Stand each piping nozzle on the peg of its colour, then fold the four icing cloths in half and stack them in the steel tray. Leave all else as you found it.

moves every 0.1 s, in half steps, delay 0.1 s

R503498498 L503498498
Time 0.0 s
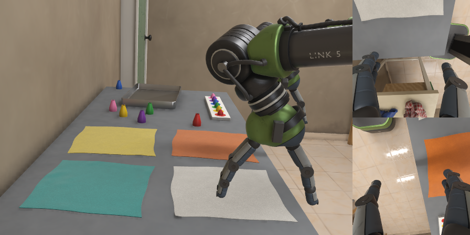C516 R577566503500600500401500515126t500425646i512574647m488574647e617493443 L539566385500600500599500485126t500575645i512426647m488426647e587486336

B500499500
B501497500
R502498499 B502493501
B502490501
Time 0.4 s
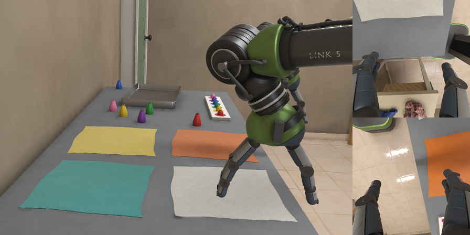C516 R577566504500600500401500515126t500425646i512574647m488574647e617493443 L539566385500600500599500485126t500575645i512426647m488426647e587486336

B503486501
B504483501
B505479502
B505476502
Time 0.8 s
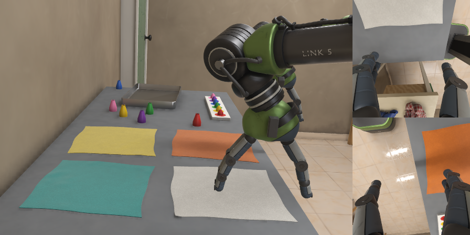C516 R576566510500600500401500515126t500425646i512574647m488574647e616493449 L539566391500600500599500485126t500575645i512426647m488426647e587486342

B506473502
B507470503
B508467503
B508464503
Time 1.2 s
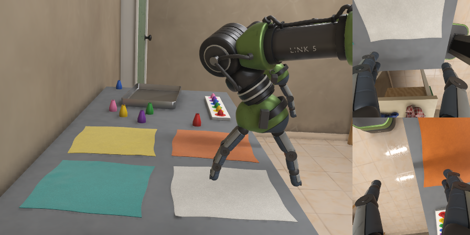C516 R574566521500600500401500514126t500425646i512574647m488574647e615493460 L538566402500600500599500486126t500575645i512426647m488426647e586486352

B509462503
B510459504
B510456504
B510453504
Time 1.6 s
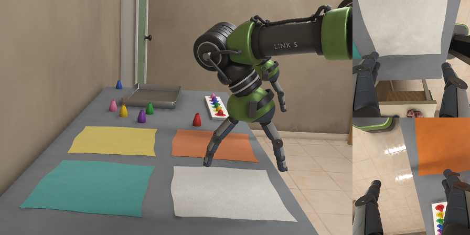C516 R571566537500600500401500513126t500425646i512574647m488574647e612493476 L536566418500600500599500487126t500575645i512426647m488426647e585486368

B511450504
L502498499 B512448504
B512446505
B513445505
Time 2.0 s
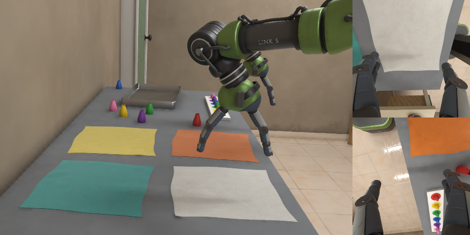C516 R567566558500600500401500512126t500425646i512574647m488574647e609493497 L533566438500600500599500488126t500575645i512426647m488426647e583486388

B514443505
B514441505
B514439505
B514438505
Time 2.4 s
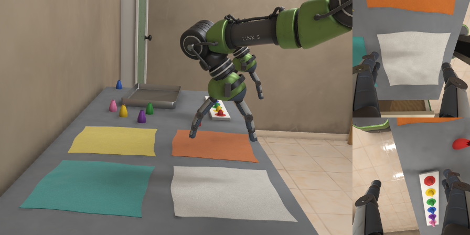C516 R562566581500600500401500510126t500425646i512574647m488574647e605493520 L530566461500600500599500490126t500575645i512426647m488426647e580486412

B514437506
B515436506
B515435506
B515434505
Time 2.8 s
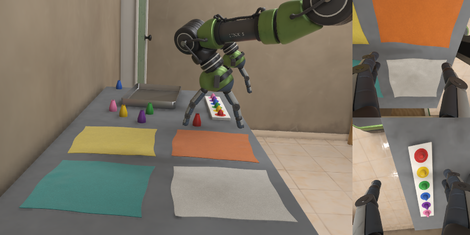C516 R556566607500600500400500509126t500425646i512574647m488574647e601493547 L526566487500600500600500491126t500575645i512426647m488426647e577486438

B515433506
B516433506
B516433506
B516433505
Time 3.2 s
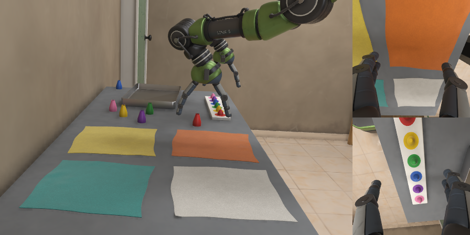C516 R550566634500600500400500507126t500425646i512574647m488574647e595493574 L522566513500600500600500493126t500575645i512426647m488426647e574486465

B515433506
B515434506
B515435506
B515435505
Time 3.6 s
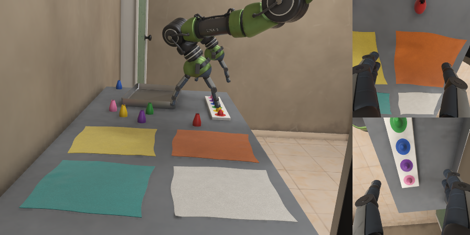C516 R542566661500600500400500505126t500425646i512574647m488574647e589493602 L517566540500600500600500495126t500575645i512426647m488426647e570486492

B515436505
B515437505
B514438506
B514439506
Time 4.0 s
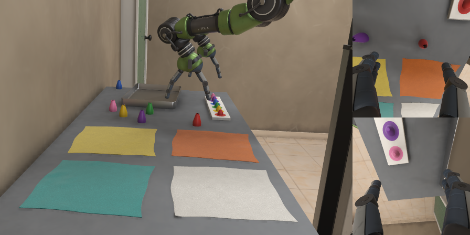C516 R535566687500600500400500504126t500425646i512574647m488574647e583493629 L511566565500600500600500496126t500575645i512426647m488426647e565486518

B513441505
B513443504
B513445505
B513447505
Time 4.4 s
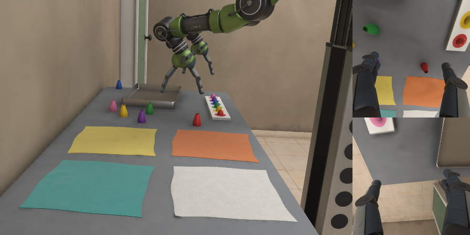C516 R529566710500600500400500502126t500425646i512574647m488574647e577493653 L506566588500600500600500498126t500575645i512426647m488426647e561486543

B512449505
B511451504
B511454504
B510457503
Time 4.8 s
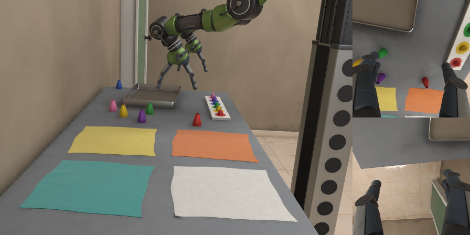C516 R522566730500600500400500501126t500425646i512574647m488574647e571493674 L501566608500600500600500499126t500575645i512426647m488426647e556486564

B509459503
B508462503
B508465504
B508468503
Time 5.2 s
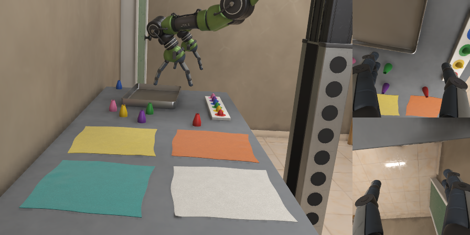C516 R517566746500600500400500500126t500425646i512574647m488574647e566493691 L498566623500600500600500500126t500575645i512426647m488426647e553486580

B507470503
B506474502
B505477502
B504480501
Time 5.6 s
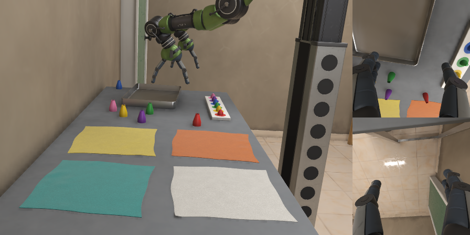C516 R513566757500600500400500499126t500425646i512574647m488574647e563493703 L495566635500600500600500501126t500575645i512426647m488426647e550486592

B503483501
B503487501
B502491501
B502494501
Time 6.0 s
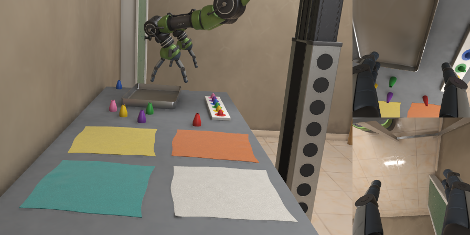C516 R511566764500600500400500499126t500425646i512574647m488574647e561493710 L493566641500600500600500501126t500575645i512426647m488426647e549486599

hold
hold
hold
hold
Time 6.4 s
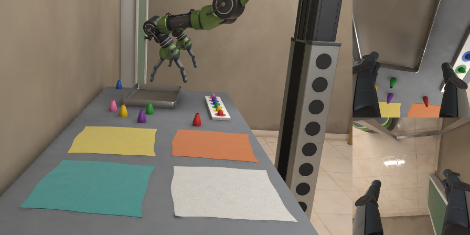C516 R511566764500600500400500499126t500425646i512574647m488574647e560493712 L493566641500600500600500501126t500575645i512426647m488426647e548486601

hold
hold
hold
hold
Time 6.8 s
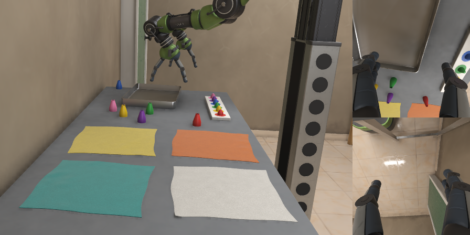C516 R511566765500600500400500499126t500425646i512574647m488574647e560493712 L493566641500600500600500501126t500575645i512426647m488426647e548486601

hold
E501501
E517506
E545516
E577528
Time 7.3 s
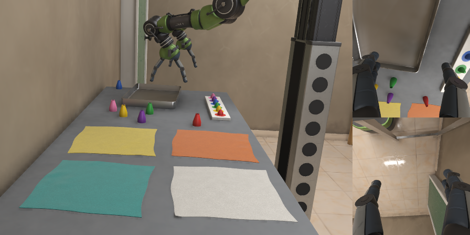C516 R511566764500600500400500499126t500425646i512574647m488574647e560493712 L493566641500600500600500501126t500575645i512426647m488426647e548486601

E597535
E597535
E575527
hold
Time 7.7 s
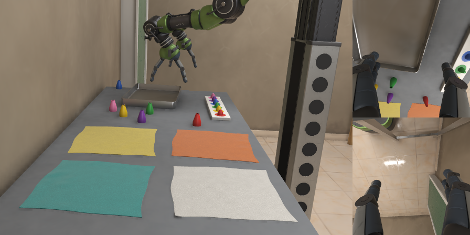C516 R511566765500600500400500499126t500425646i512574647m488574647e560493712 L493566641500600500600500501126t500575645i512426647m488426647e548486601

hold
hold
hold
hold
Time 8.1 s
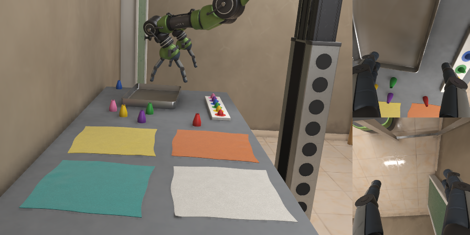C516 R511566764500600500400500499126t500425646i512574647m488574647e560493712 L493566641500600500600500501126t500575645i512426647m488426647e548486601

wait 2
R500496498500498500500t500508500i500492500m500492500 L500498498502502502500t500491500i500509500m500509500
R496496496500496502500t500512500i500488500m500488500 L498500498504504502500t500488500i500512500m500512500
R488496494498492504500t500511500i500489500m500489500 L496500496506506506500t500489500i500511500m500511500
R480494490496488506500t500510499i500490499m500490499 L492502494510510508500t500489500i500511500m500511500
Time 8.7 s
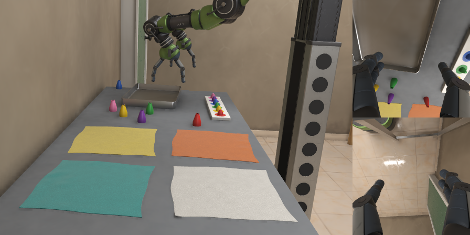C516 R510566764500600500400500497113t500434646i512564647m488564647e560493712 L492566642500600501600500500113t500566646i512436647m488436647e548486601

R472492488494482508500t500511500i500489500m500489500 L488502494514514510500t500489500i500511500m500511500
R466490486494478508500t500511500i500489500m500489500 L486502492516518512500t500489500i500511500m500511500
R460488481494472510500t500512500i500488500m500488500 L482500490518522516500t500489500i500511500m500511500
R456486479494470510500t500511500i500489500m500489500 L480498490520526520500t500489500i500511500m500511500
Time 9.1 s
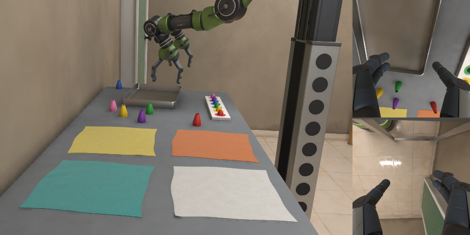C516 R505565763496600496401496488088t500447646i512552647m488552647e559492712 L490567641494599508600506493088t500553646i512448647m488448647e550488599

R452484477492466512500t500511500i500489500m500489500 L482498488522530520500t500489500i500511500m500511500
R448482475492464512500t500511500i500488500m500488500 L482494486522532522500t500489500i500511500m500511500
R448480471492462512500t500501500i500499500m500499500 L484492484522534522500t500493500i500506500m500506500
R448480471492460512500t500509499i500493499m500493499 L484490484520534524500t500492499i500506499m500506499
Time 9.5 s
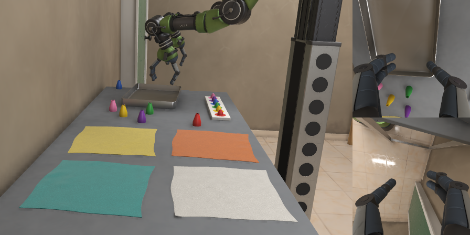C516 R497563759491599491405489470061t500460646i512538647m488538647e557491711 L486566640486597522596519478062t500540646i512461647m488461647e554491595

R450480469492460512500t500503500i500496500m500496500 L488488482520536524500t500497500i500503500m500503500
R450480469494460512500t500505500i500495500m500495500 L490486480518536524500t500493498i500506499m500506499
R450480469494460510500t500508499i500494500m500494500 L494486478516538524500t500483496i500514498m500514498
R452478467494460510500t500519495i500486497m500486497 L498484478514538524500t500497500i500503500m500503500
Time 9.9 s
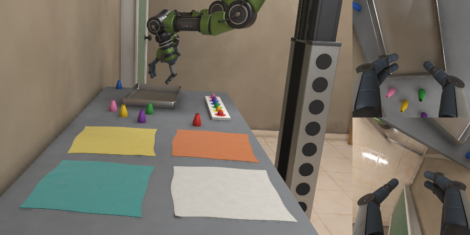C516 R489560754488598484415482450053t500464646i512534647m488534647e554491710 L484565637479591535586534463049t500533645i512467646m488467646e559494591

R452478467496460510500t500501500i500499500m500499500 L500482476512538524500t500504502i500498501m500498501
R456478467496460510500t500494501 L504482474510538524500t500509502
R456478467496460510500i500507501m500507501 L506480472510540524500
R458478467496458508500 L508480470508540522500
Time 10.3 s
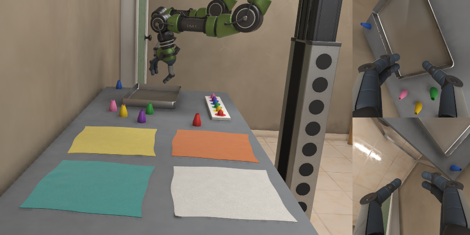C516 R481557749487597479429476433045t500469645i512531646m488531646e552490708 L484562634476585546571548448048t500533646i512468647m488468647e564497587

R458476465498458508500 L510478470506540522500
R458476465498458508500 L512478468504540522500
R458476467498460508500 L516478466502540522500
R460476467500458508500 L521478464500542522500
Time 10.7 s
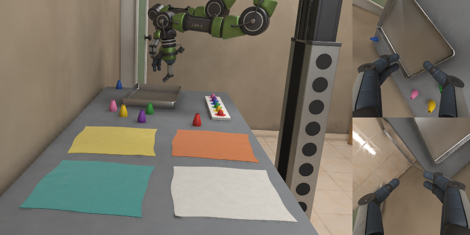C516 R474554744489596474448472419050t500466645i512533646m488533646e549489707 L485558630477581554551557436050t500534645i512467647m488467647e570499583

R462476467500458506500 L523478462498542522500
R464476465500458506500 L525478460498540522500
R464476465502460506500 L525478458496540520500
R464476465502460506500 L527478456494540520500
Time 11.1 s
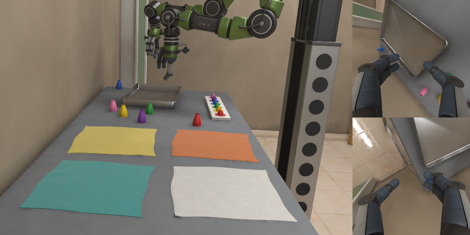C516 R467550739492596472469471410050t500466645i512533646m488533646e547488705 L488555624481579559528562426050t500534645i512467647m488467647e577501580

R464476465502458506500 L529478454492542520500
R464474467502458506500 L531478452490542520500
R466474468504458506500 L533480452488540518500
R466474468506460506500 L533478450486540518500
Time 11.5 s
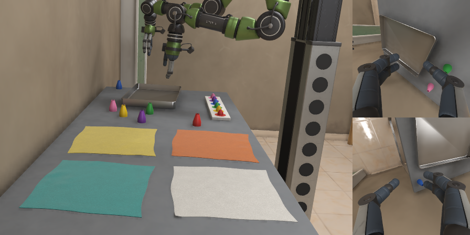C516 R461547734496596471492471405050t500466645i512533646m488533646e544487704 L493552617486580559503560420050t500534645i512467647m488467647e583502578

R466474468506460506500 L535478448486540516500
R466474468506460506500 L537478447484540516500
R466474468506460506500 L537476443482540516500
R466474468508458506500 L537476441480540514500
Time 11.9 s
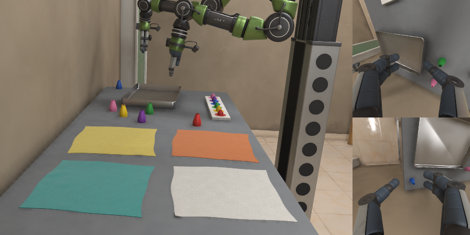C516 R456543729499597474514474404050t500466645i512533646m488533646e542486701 L498548609491583555480552417050t500534645i512467647m488467647e590503576

R468474468508458506500 L537476441478538514500
R468474470510460506500 L539476439478538512500
R468472470510460506500 L539474439476538512500
R468472470510460506500 L539472437474538512500
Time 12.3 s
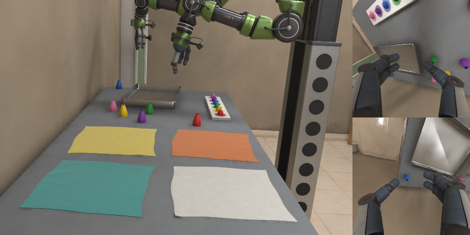C516 R450539724502598478537479409050t500466645i512533646m488533646e540485699 L504545599496589546458540418050t500534645i512467647m488467647e597503574

R466472470510460506500 L539470435472536510500
R466472470512462504500 L541468433472536510500
R466470470512462506500 L541468431470534508500
R468470468512462506500 L541466431470534508500
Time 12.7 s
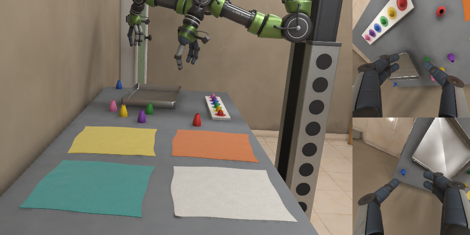C516 R444535720503599485556486418050t500466645i512533646m488533646e538483697 L510540588499595532440525424050t500534645i512467647m488467647e604503574

R470470470512464506500 L539466433470532506500
R470472472512466506500 L537464435470530504500
R472474474512470506500 L535466438470526504500
R474476478512472506500 L533466444472522502500
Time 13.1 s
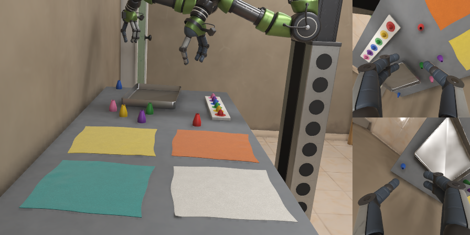C516 R439530715503600492572493431050t500466645i512533646m488533646e536482694 L516535577500599516427511433050t500534645i512467647m488467647e611502573

R478478480510476504500 L529470454476520502500
R482482484508480504500 L523474462480516500500
R488486488506486502500 L518482472486512500500
R494490492504490502500 L512488480490508500500
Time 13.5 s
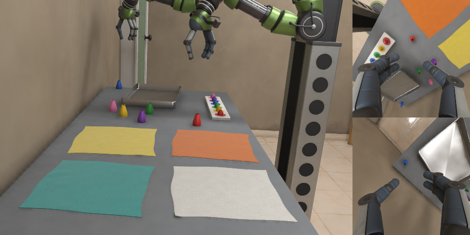C516 R435527712501600498580498441050t500466645i512533646m488533646e535482692 L520530569501600503420502440050t500534645i512467647m488467647e616501573

hold
L504496494
hold
hold
L502498500
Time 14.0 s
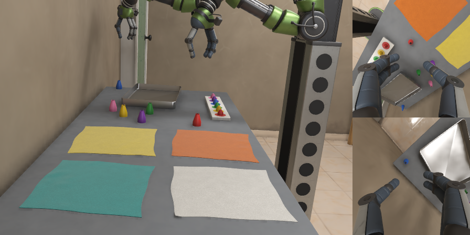C516 R434526711500600499582500443050t500466645i512533646m488533646e534481692 L521529567501600500418501442050t500534645i512467647m488467647e617501574

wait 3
R504498498 L504498500
hold
hold
R504496500
hold
hold
R502498500
R502502500 L502502500
R502510500e498508500 L502510500e498512500
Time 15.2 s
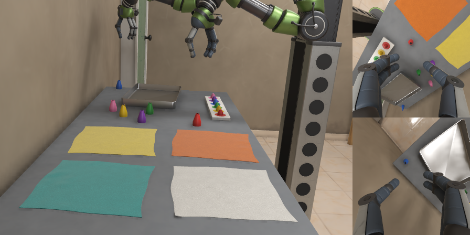C516 R435526711500600499582500443050t500466645i512533646m488533646e535482692 L521529567501600500418501442050t500534645i512467647m488467647e617501574

R502522500e498522500 L502524500e498526500
R502538498e498540500 L502538500e498542500
R502552498e498550500 L502552500e500552500
R502564498e498554498 L502564500e502556500
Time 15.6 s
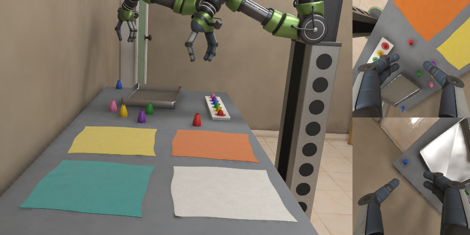C516 R435531711500600499582500443050t500466645i512533646m488533646e535485692 L521533567501600500418500442050t500534645i512467647m488467647e617504574

R502564500e498556500 L502564498e502556500
R504560500e498554500 L502560498e500556500
R504554500e498554500 L504556498e500556500
R504554500e498554500 L504556500e498556500
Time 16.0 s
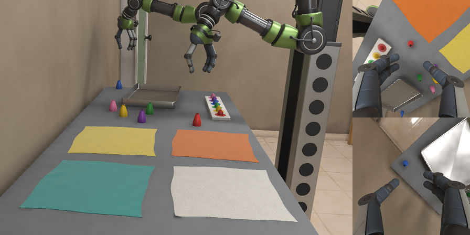C516 R435541711500600499582499443050t500466645i512533646m488533646e535494692 L521543567501600500418500442050t500534645i512467647m488467647e618513574

R502554500e498554500 L504556500e498556500
R502554500e498554500 L502556500e498556500
R502552500e496552500 L502552500e496556500
R502550500e498552500 L502552500e496556500
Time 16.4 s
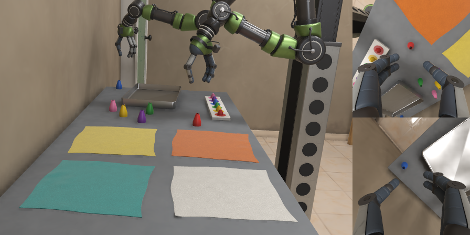C516 R435550711500600499582500443050t500466645i512533646m488533646e535503692 L521553567501600500418501442050t500534645i512467647m488467647e618521573

R502552500e498552500 L502554500e498556500
R502552500e498552500 L502552500e498556500
R502554498e498552500 L502554500e498556500
R502552498e498552500 L502552500e498556500
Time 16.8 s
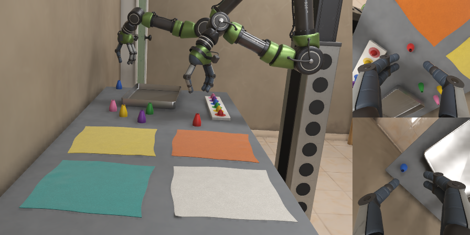C516 R435559711500600499582500443050t500466645i512533646m488533646e535511692 L521561567501600500418500442050t500534645i512467647m488467647e618530573

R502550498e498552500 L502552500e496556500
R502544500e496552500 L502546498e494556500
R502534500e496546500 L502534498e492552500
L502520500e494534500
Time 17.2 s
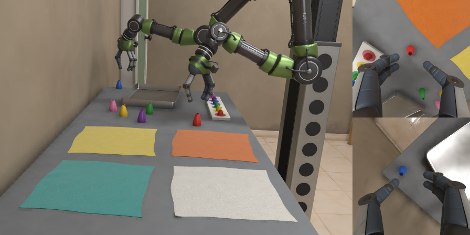C516 R435567711500600499582500443050t500466645i512533646m488533646e535520692 L521569567501600500418500442050t500534645i512467647m488467647e618539573

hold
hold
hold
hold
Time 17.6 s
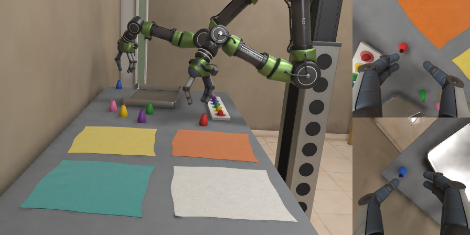C516 R435568711500600499582500443050t500466645i512533646m488533646e535524692 L521571567501600500418500442050t500534645i512467647m488467647e617543573

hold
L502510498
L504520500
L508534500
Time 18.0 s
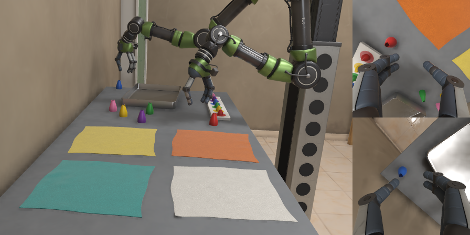C516 R435569711500600499582500443050t500466645i512533646m488533646e535524692 L521572567501600500418500442050t500534645i512467647m488467647e617543573

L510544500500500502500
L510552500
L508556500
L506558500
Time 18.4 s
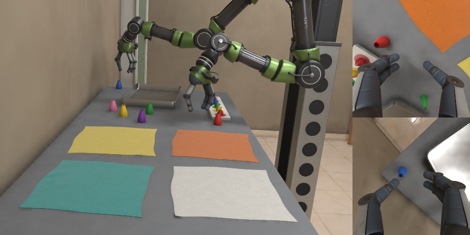C516 R435569711500600499582500443050t500466645i512533646m488533646e535524692 L522579567500600500418500442050t500534645i512467647m488467647e621542573

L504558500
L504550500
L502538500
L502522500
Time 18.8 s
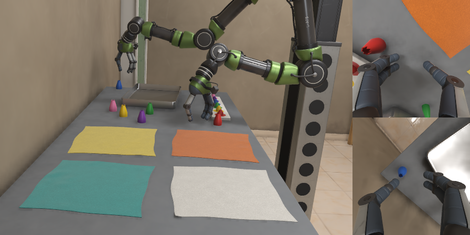C516 R435569711500600499582500443050t500466645i512533646m488533646e535524692 L523588567500600500418500442050t500534645i512467647m488467647e623542573

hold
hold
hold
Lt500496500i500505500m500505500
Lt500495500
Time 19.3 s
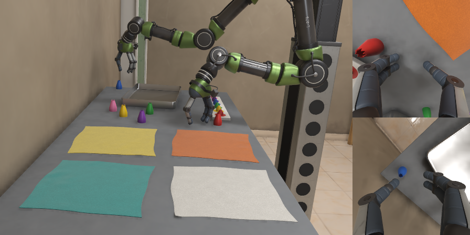C516 R435569711500600499582500443050t500466645i512533646m488533646e535524692 L523590567500600500418500442050t500534645i512467647m488467647e624542573

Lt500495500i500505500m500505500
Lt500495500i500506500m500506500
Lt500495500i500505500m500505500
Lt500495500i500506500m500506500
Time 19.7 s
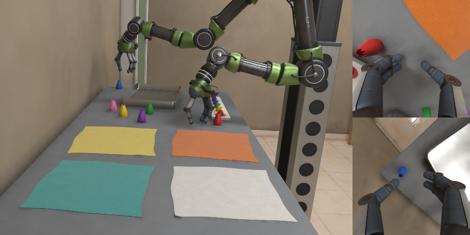C516 R435569711500600499582500443050t500466645i512533646m488533646e535524692 L523590567500600500418500442037t500528645i512474647m488474647e624542573

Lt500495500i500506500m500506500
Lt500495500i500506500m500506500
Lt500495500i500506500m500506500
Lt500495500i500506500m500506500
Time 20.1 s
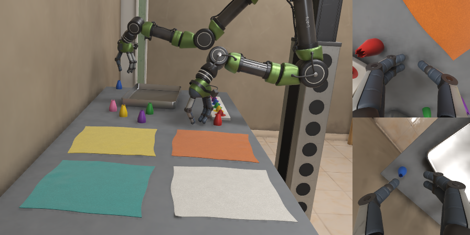C516 R435569711500600499582500443050t500466645i512533646m488533646e535524692 L523590567500600500418500442024t500522645i512481647m488481647e624541573

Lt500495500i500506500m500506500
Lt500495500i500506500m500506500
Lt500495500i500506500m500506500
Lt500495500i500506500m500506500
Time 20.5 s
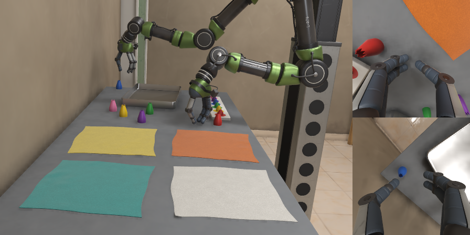C516 R435569711500600499582500443050t500466645i512533646m488533646e535524692 L523590567500600500418500442012t500516645i512487647m488487647e624541573

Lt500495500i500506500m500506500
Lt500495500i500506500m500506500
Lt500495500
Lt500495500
